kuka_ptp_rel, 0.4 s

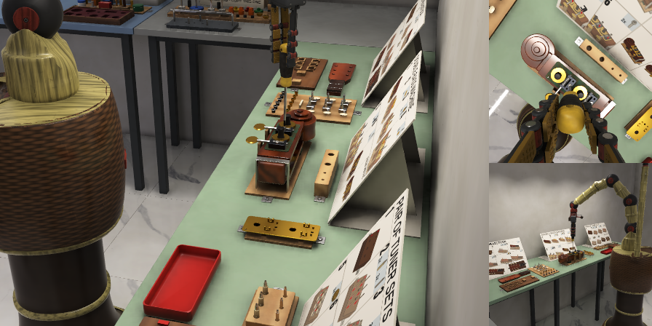R joints 7 9 25 92 0 52 -25, 587 -70 285, 2 0 -100, 30 -95 1, 31. Torso joints 264. Camera 243 -1487 779, 15 87 -47, 98 -17 0

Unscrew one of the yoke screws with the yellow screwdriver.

PTP_REL {A1 -0.15, A2 -0.27, A3 0.22, A4 0.10, A5 -0.59, A6 -0.20, A7 49.54}
GRIP(21.6)
